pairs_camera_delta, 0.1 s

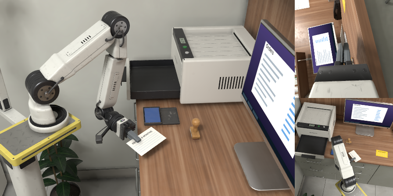R -36 150 1141, 68 51 -52, -9 77 63, 1. Camera 811, 0 -83 -55

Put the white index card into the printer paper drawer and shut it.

position x=+1 y=-3 z=+3 rotation rx=+0.2 ry=-0.3 rz=+0.0 grip=-1
